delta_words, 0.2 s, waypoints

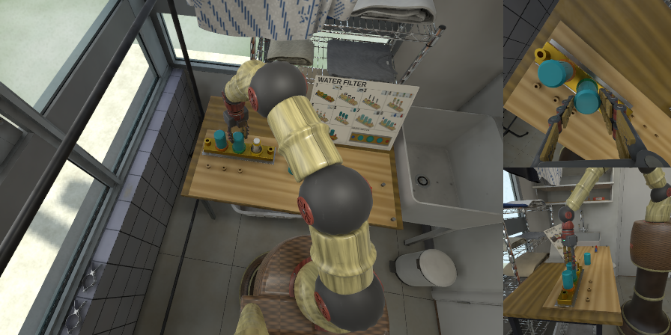R -60 921 610, 0 100 0, 84 0 54, 52. Base. Camera 1070, 0 90 44, 100 0 0

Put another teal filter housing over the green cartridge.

R down 2 tipaway 0 open 15 B500500500
